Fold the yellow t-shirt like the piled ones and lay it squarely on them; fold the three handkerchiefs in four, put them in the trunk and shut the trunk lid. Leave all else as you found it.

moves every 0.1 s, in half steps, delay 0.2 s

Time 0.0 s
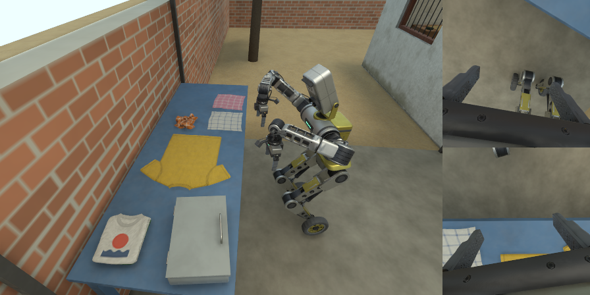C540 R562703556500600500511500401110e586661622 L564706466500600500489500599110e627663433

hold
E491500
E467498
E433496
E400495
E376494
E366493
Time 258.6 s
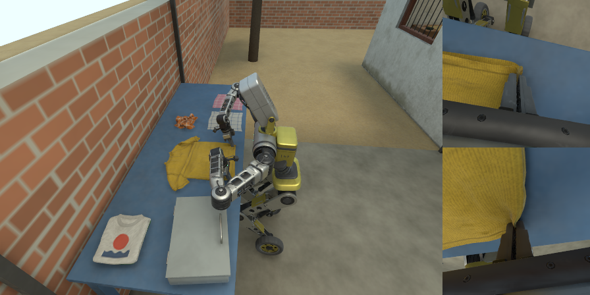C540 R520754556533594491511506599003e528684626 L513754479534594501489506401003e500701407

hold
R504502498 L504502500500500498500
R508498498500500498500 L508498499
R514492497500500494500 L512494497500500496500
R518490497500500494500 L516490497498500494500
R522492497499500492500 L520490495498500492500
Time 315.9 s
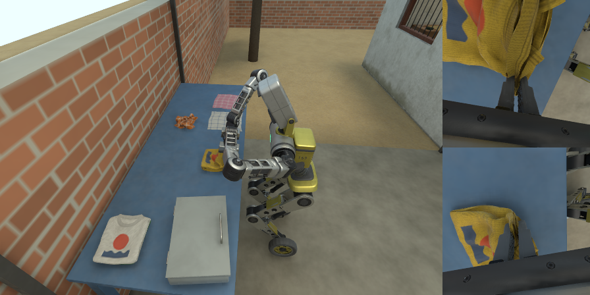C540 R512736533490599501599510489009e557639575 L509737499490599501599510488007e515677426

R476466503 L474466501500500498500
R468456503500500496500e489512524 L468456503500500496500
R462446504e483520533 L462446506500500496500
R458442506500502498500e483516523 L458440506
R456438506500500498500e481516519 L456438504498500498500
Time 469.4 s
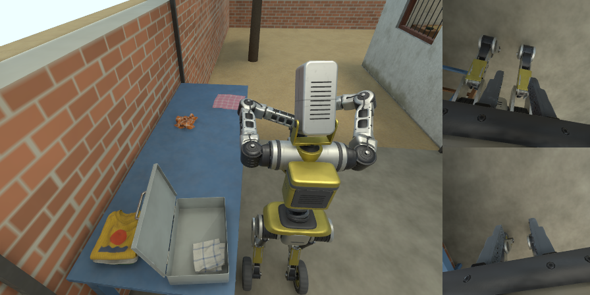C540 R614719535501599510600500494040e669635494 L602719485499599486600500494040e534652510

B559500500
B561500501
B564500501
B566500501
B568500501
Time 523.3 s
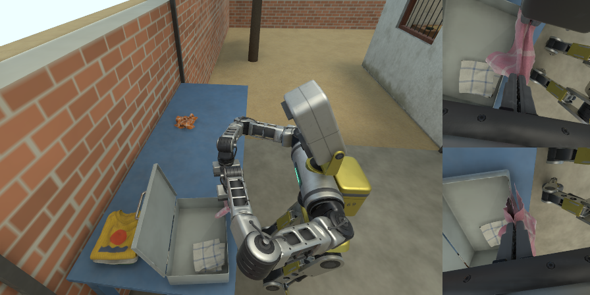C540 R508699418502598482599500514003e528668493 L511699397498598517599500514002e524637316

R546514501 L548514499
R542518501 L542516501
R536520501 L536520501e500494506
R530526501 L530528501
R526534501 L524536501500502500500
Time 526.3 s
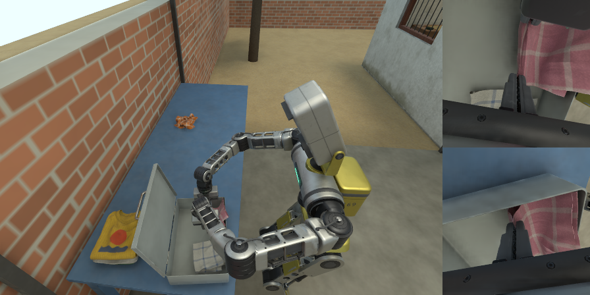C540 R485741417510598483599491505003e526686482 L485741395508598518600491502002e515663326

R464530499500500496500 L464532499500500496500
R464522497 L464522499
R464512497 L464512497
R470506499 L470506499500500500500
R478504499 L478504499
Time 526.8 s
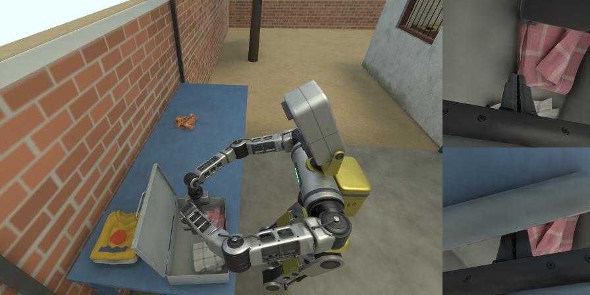C540 R475750417515597483599486506003e524688470 L476750395513597518599486502002e513671334

R486502500 L488502500
hold
hold
hold
hold
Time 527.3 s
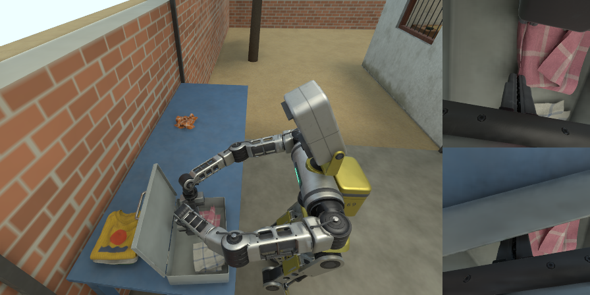C540 R470751417515598483599486506003e522686464 L471751395513597518599486502002e513673338

hold
R502492500 L500492500e500488498
R504482500 L502482500e498482496
R506472500 L506472500e498476492
R510464500 L510464500e498476488
R512458502 L514458500
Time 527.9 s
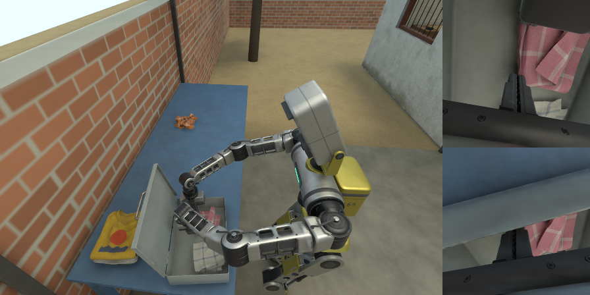C540 R471748417514598483599486506003e522686465 L471748395513597518599486502002e513671337

R518458501 L516456500
R520458501500500498500 L520458499
R524458501500498496500 L524460499500502496500
R526462501500498496500 L526464501
R526468503500500496500 L526468501500500496500
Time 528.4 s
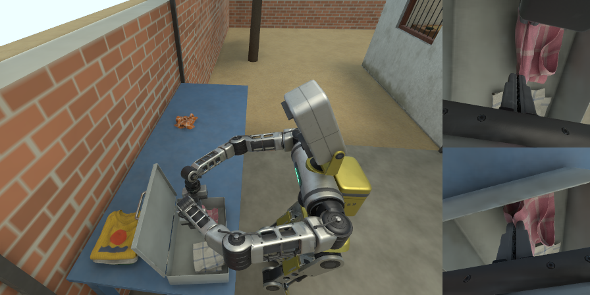C540 R475737417515597483599486506003e522682471 L476737395513597518599486502002e513665332

R520476501500500496500 L522476501500500496500
R516484500 L516484500
R508492500 L508492500
hold
hold
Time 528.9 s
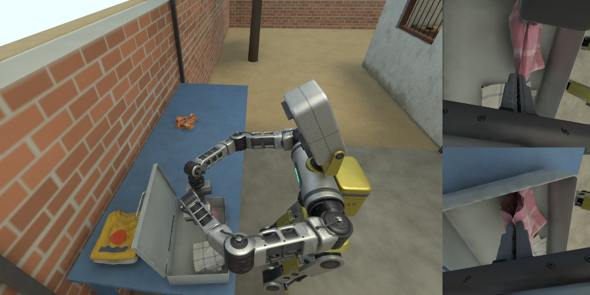C540 R481730417517597484598483507003e523680476 L481730395516597518599483501002e514661329

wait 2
R496504500 L496504500
R490506500 L490506500
R484510500500500502500 L484510500500500502500
R480514499 L480514499
R478518499500500504500 L478518499500500504500
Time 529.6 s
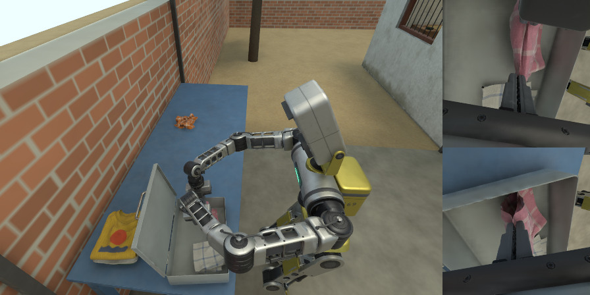C540 R480731417518597484598483507003e523680475 L480731395516597518599483501002e514661329

R478520499500502504500 L478520499e498506512
R480522499500502504500 L480520499500500504500
R480524499500500504500 L480522499500498504500
R482524499500500504500 L482526497498498504500
R484526500500500504500 L484528500498500504500
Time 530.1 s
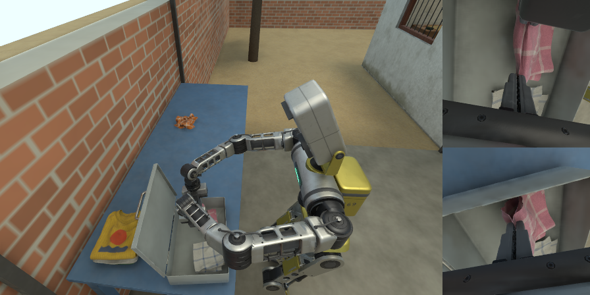C540 R474736417515597483599486506003e522681472 L475735395513597518599486501002e513663332

R486528500500500504500 L486528500500500504500
R486530500500502504500 L488528500500500504500
R488528500500502504500 L488528500500500504500
R488528500500500504500 L488528500500498504500
R490526500500500504500 L490528500500498504500
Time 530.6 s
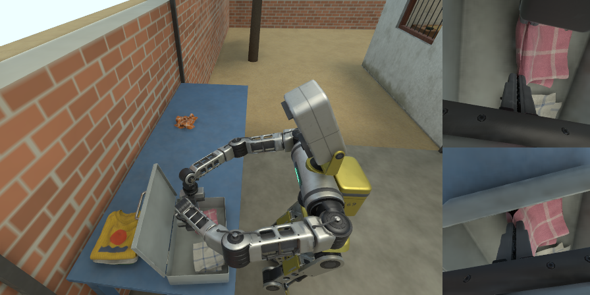C540 R470743417511598483599489506003e522683468 L471743394510598518599489502002e513668335

R492524500500500504500 L492524498500500504500
R494520500 L494518500
R496514500500502502500 L496514500500500502500
hold
hold
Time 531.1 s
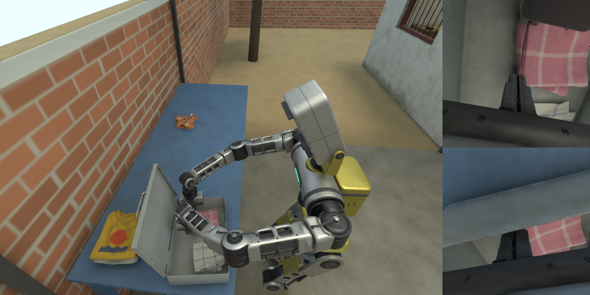C540 R467750417508598483600492506003e523686465 L468750394507598518600493502002e513672337

hold
hold
R498500500500500502527 L498500500500500502528
R498498500500500504500 L498498500500498504500
R498498500500500504500 L496496500500498504500
R496496500500500504500 L496494500500500504500e498486500
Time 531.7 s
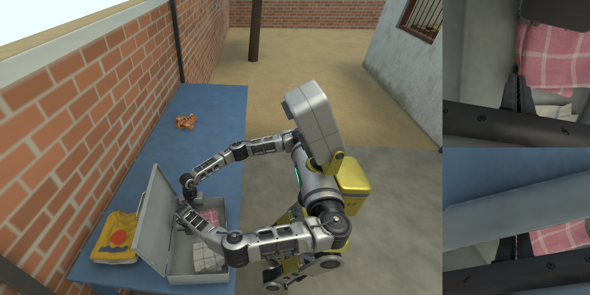C540 R467750417507598483600494505020e523686465 L468750394506598517600494502006e513672337

R494494500500502506500 L494494500500500506500e498486498
R496494500 L496494500
R498496500500500502500
L498498500
hold
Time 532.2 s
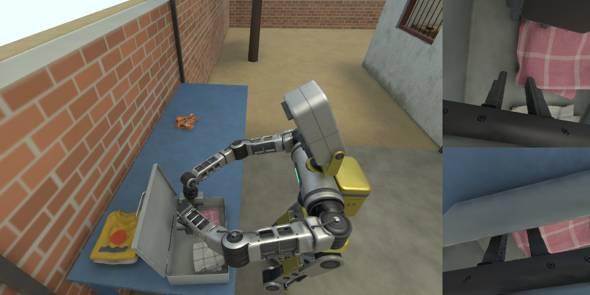C540 R466749417503598482600498504030e523686468 L467749394502598517600498503030e513670336

hold
R500484500500500504500 L502484500500498504500
R502464500500502506500 L504464500500498506500
R508442502500502506500 L508442498500498508500
R518428505500500506500 L514430496500500506500
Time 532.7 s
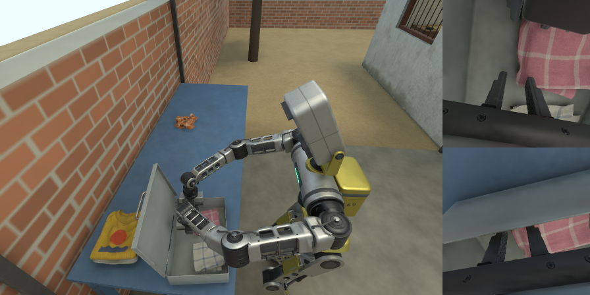C540 R466748417502598482600499504030e523686469 L467748394501598517600499504030e513669335

R532418511500500504500 L526420491500500504500e511444460
R544418517 L540416485e515438456
R549424523500498500500 L553422480500498500500
R549436527502492500500 L559436478498494498500
R537458525504480504500 L555460480498482494500
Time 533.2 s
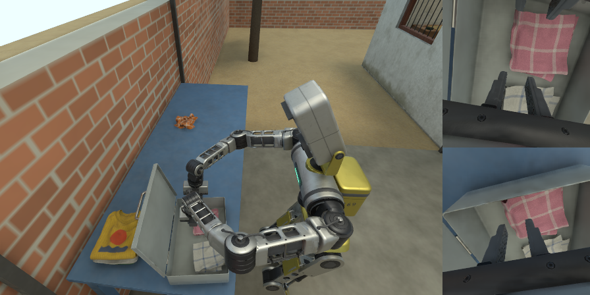C540 R472729419497598482600504503030e524678481 L472729393495598518600504505030e515656326

R523478521506468506500 L549480481496470492500
R516490516508464506500 L545490483496464492500
R514492514508464508500 L545490483496462492500
R512492514508462510500 L543492483496462492500e512478486
R510494514508462508500 L540494485496462492500
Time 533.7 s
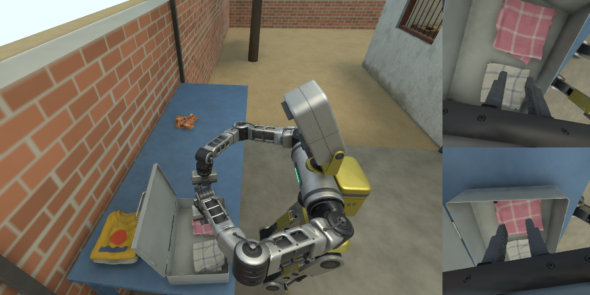C540 R481718425495599486597508524030e527674490 L486718387496599515597500524030e520648316

R508496510508464508500 L540496489496464492500
R504496510508464508500 L538496489496464492500
R502498508508464508500 L534498491496462492500
R502500508508464508500 L532498495496462494500
R500500506510464508500 L530500501496462496500
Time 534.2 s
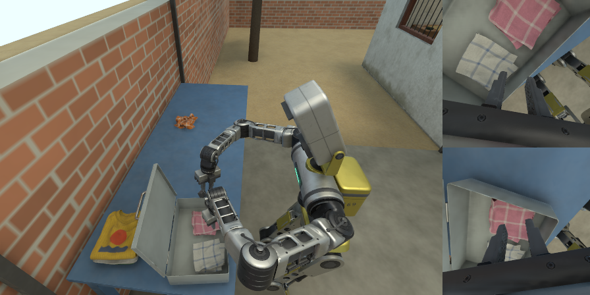C540 R483717428491599491582513556030e528672493 L498717384499599510583495556030e523643313

R498500506510464506500 L530500505496462498500e500484512
R500500504510462504500 L530500513496462498500e497480518
R500500506510462506500 L529500519496462498500e495480522
R498500506510464506500 L529500525496462498500
R496500504510464506500 L527500529496462498500
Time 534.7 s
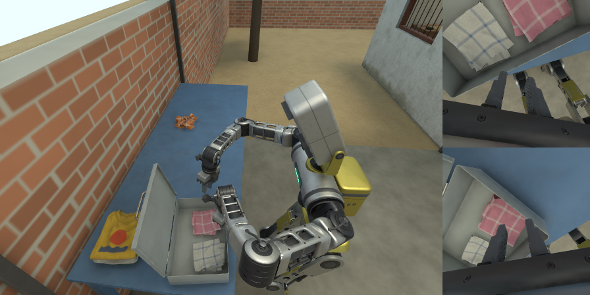C540 R483717430487599495557511582030e528670494 L506716384499600506558495582030e524639314

R496500504512464506500 L525500535496462498500
R494500504510464506500 L525500539496464498500
R494500502510466504500 L523500539496466498500
R494500502508470504500 L519500537498468500500
R494500502506476504500 L515500528498476500500
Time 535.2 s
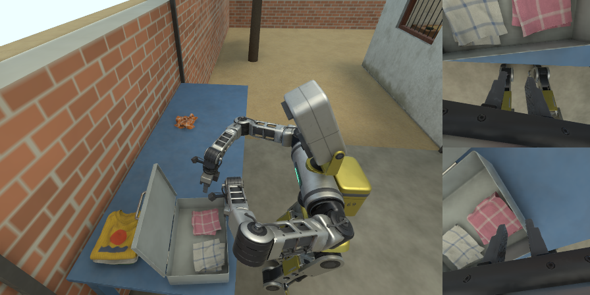C540 R482717431482598500525505597030e528669494 L513717393499600502526498597030e521636324

R496500502504484502500 L509500520498484500500
L506500512500492500500
R500500500502498500500
hold
hold
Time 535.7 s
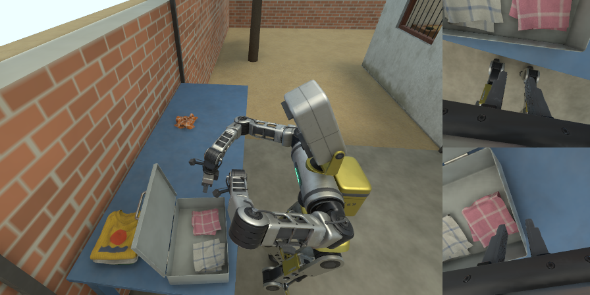C540 R481717432479598501506500600030e528668494 L517717399500600500506500600030e519634333

B500500498
B500500494
B500500487
B500500479
B500500472
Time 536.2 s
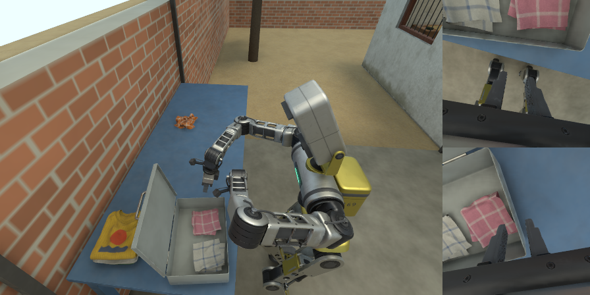C540 R481717433479598502507500600030e528668494 L517717400500600500507500600030e518634333

B500500465
B500500459
R500500502 L500500502 B500500453
B500500447
B500500441
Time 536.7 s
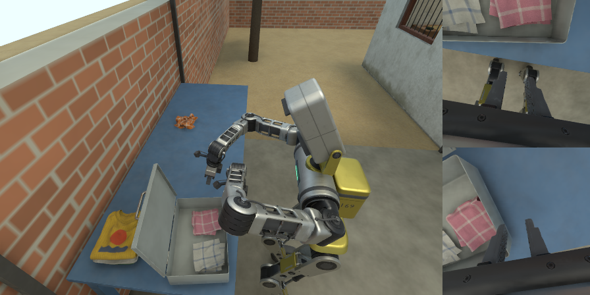C540 R486717446480598504518500598030e539668502 L517717410500600500518500598030e511634343

B500500436
B500500432
B500500428
B500500425
R503500501 B500500422
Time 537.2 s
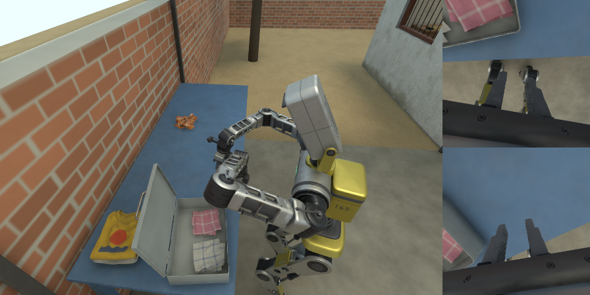C540 R499717471481598508540500592030e564668514 L521717429500600500540500592030e500634365

B500500419
B500500417
L501498502 B500500416
B500500415
L500500500 B500500415
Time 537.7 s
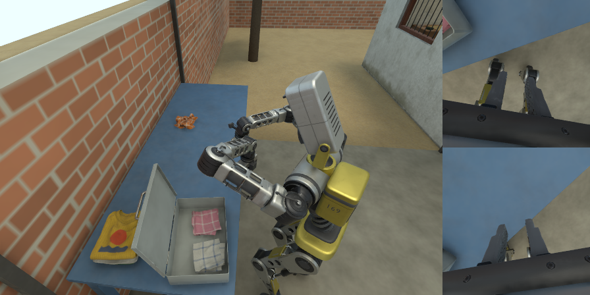C540 R524717499484598514565500576030e599668520 L533717451500600500565500576030e494634397

B500500416
B500500418
B500500420
B500500422
B500500425
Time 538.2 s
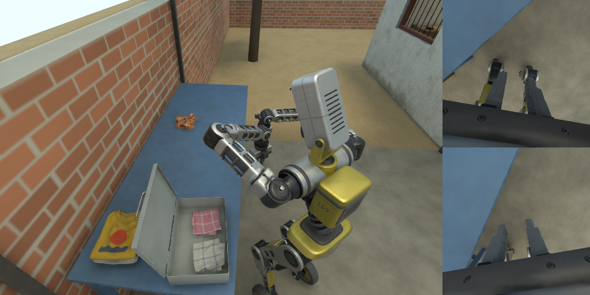C540 R558717518489598518586500552030e636668515 L552717471500600500586500551030e498634431

B500500429
B500500433
B500500437
B500500442
R498500499 B500500448
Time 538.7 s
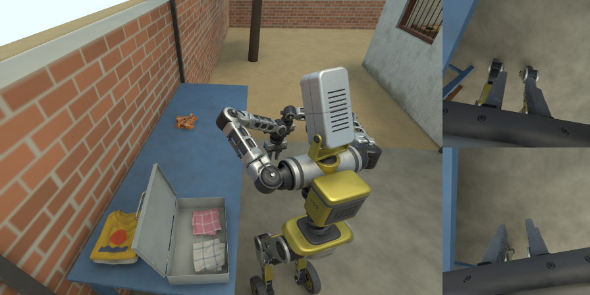C540 R592717526495598520596500526030e666668502 L573717482500600500597500526030e510634458

B500500454
L498500500 B500500460
B500500467
B500500474
R498500502 B500500481
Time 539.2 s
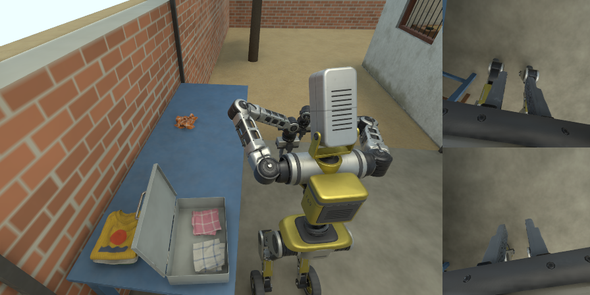C540 R616717525499598521600500508030e683668488 L588717486500600500600500507030e523634475

B500500488
L498500500 B500500494
hold
hold
hold
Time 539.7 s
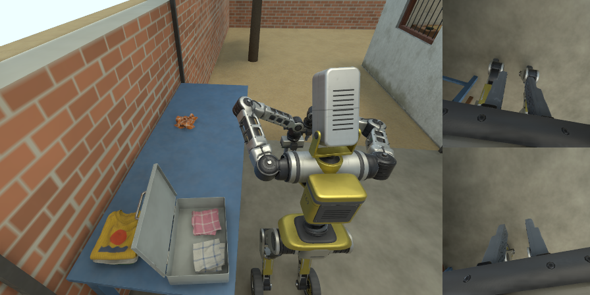C540 R623717525500598521600500501030e689668483 L594717487500600500600500501030e527634480

hold
B501500500
B505500500
B510500499
B517500499
B523500498
B529500498
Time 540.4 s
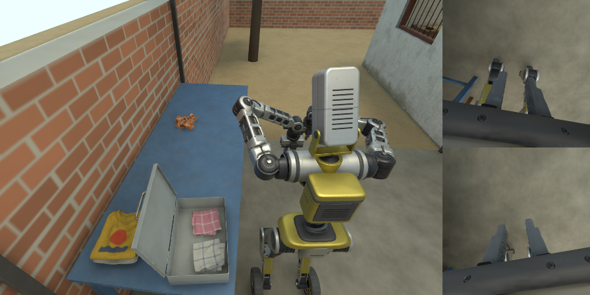C540 R623716526500598521600500501030e689668485 L594716488500600501600500501030e527634482

B534500498
B539500498
B544500497
B549500497
B553500496
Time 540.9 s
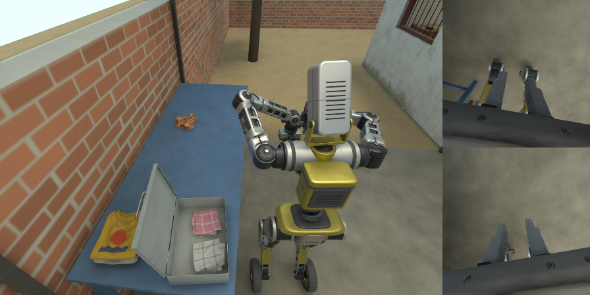C540 R624716543500598521600500500030e689668500 L594716505500600501600500500030e527634499

B557500496
B561499496
B564499496
B566500496
B569500495
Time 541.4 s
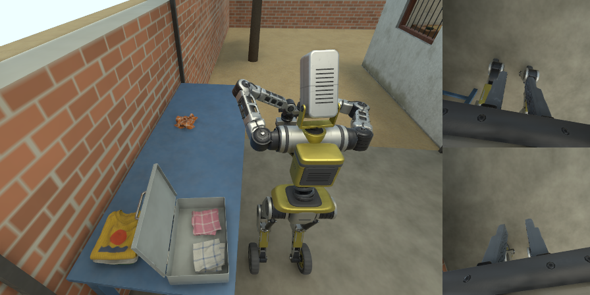C540 R626716572500598521600500499030e690668528 L595716534500600500600500498030e529634529

B571500495
B573500495
B574500496
B574499495
B574499495
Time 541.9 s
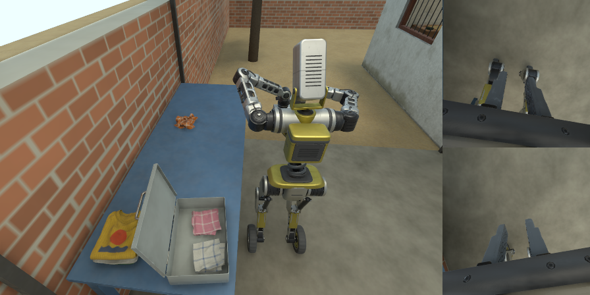C540 R629717609501598521600500497030e692668565 L598717572500600500600500497030e531634568

B574500495
B573500496
B571500495
B569500495
B567500496
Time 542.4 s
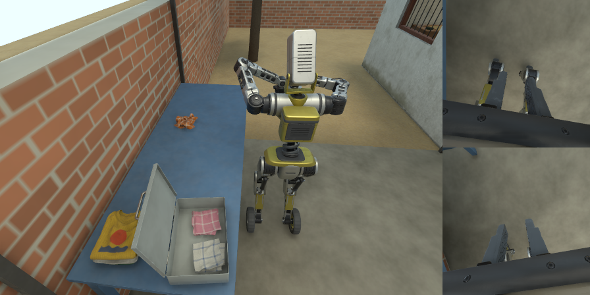C540 R632717649501598521600500495030e695668603 L600717613500600500600500495030e534634609

B564499496
B561499496
B558500496
B554500497
B549500497
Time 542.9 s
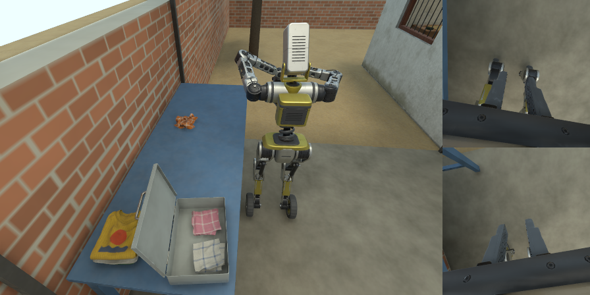C540 R636717684502598520600500494030e698668637 L604717648500600500600500493030e537634646

B544500497
B539500497
B534500498
B529500498
B523500498
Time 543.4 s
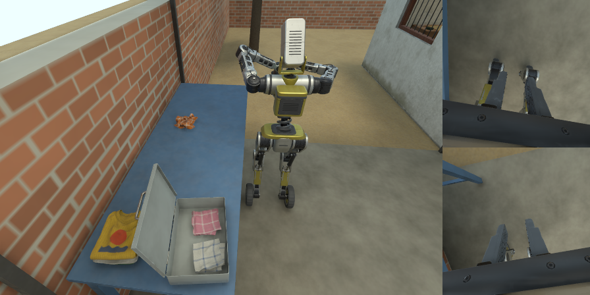C540 R639717710502598520600500493030e701668662 L607717674500600500600500492030e540634673

B517500499
B511500500
B506500500
B501500502
B500500507
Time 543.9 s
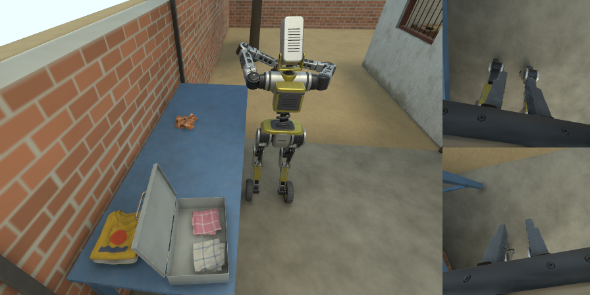C540 R641717721502598520600500492030e702668673 L608717686500600500600500492030e541634685

B500500514
B500500522
B500500529
R498500500 B500500535
L498500500 B500500541
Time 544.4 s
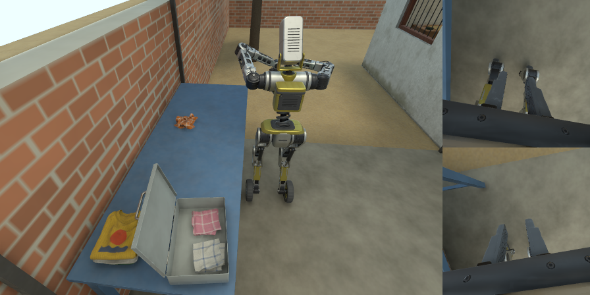C540 R636717722501598521600500496030e699668677 L605717686500600500600500496030e538634682

B500500547
B500500553
B500500558
R498500500 B500500563
B500500568
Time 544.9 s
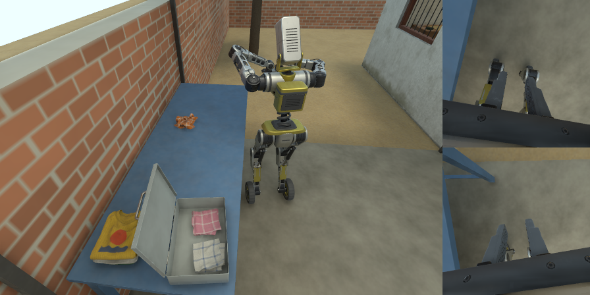C540 R616717725498598520599500512030e685668691 L591717684500600500599500512030e525634670

B500500572
B500500575
B500500578
B500500581
L498500499 B500500583
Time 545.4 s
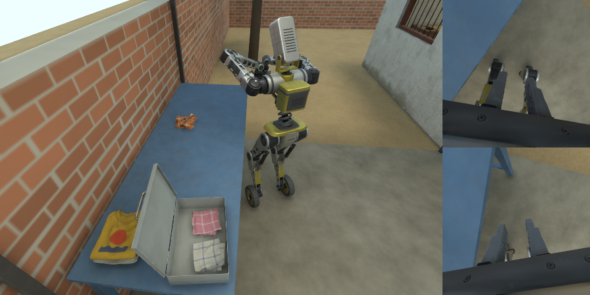C540 R583717723493598519593500537030e659668707 L570717677500600500593500537030e510634646

B500500584
B500500584
B500500584
B500500584
B500500584
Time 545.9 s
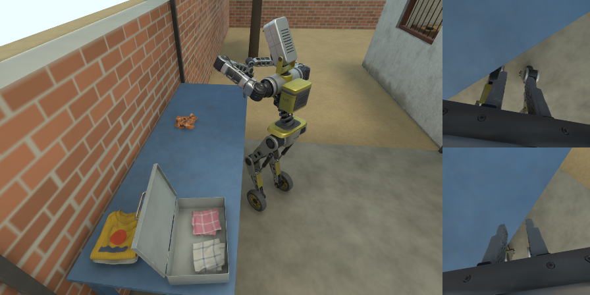C540 R547717709487598516577500564030e624668718 L548717661500600500577500564030e501634613

B500500582
B500500579
B500500576
B500500574
B500500570
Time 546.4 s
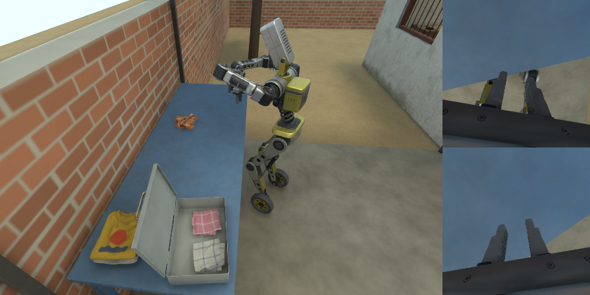C540 R517717685483598511553500585030e587668717 L533717639500600500554500584030e502634579

B500500566
L501500502 B500500561
B500500556
B500500550
B500500544
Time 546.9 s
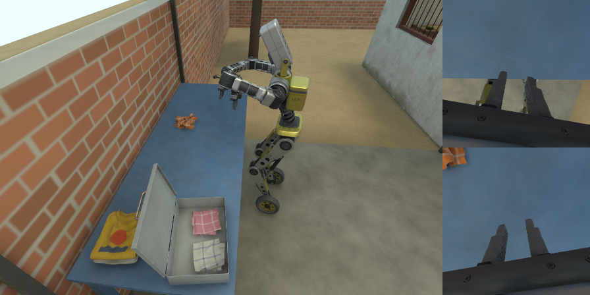C540 R498717658481598506530500595030e558668707 L525717618500600500530500595030e511634553

B500500538
R500500502 B500500531
B500500525
B500500518
L500500502 B500500511
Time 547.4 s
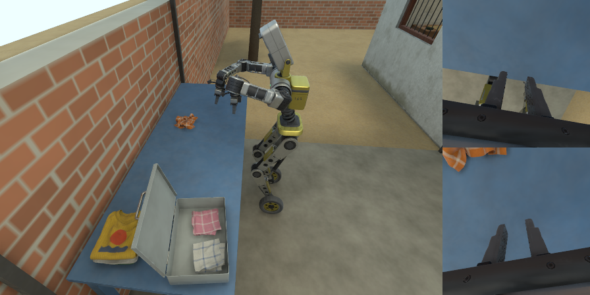C540 R490717640480598503514500599030e542668698 L524717605500600500515500599030e520634538

R502500502 B500500505
hold
hold
hold
B501500499
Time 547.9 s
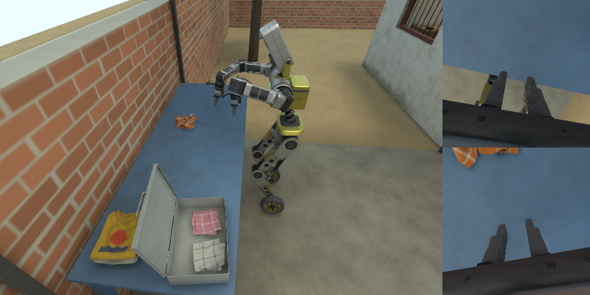C540 R489717636479598502510500599030e538668696 L523717602500600500511500599030e523634535

B510500495
B524500487
B538499480
B545499477
B541499479
B529500485
